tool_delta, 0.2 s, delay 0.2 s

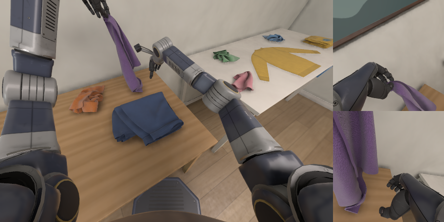R -94 391 605, -28 96 3, -6 -5 100, 59, tips 15 10 124, 21 84 125, 4 84 125, -13 84 122, -28 87 110. L -253 115 592, 7 90 43, 18 42 -89, 0, tips 20 -45 121, 26 -60 126, 3 -57 125, -13 -51 122, -28 -53 109. Base. Head 0 52. Camera 1308, 0 79 62, 100 0 0

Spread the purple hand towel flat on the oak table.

R507501475500500500501t500500500i500500500m500500500r500500500l500500500 L504490477500500500500t500474485i494521490m502510495r500500500l500500500 B500500500 E501500
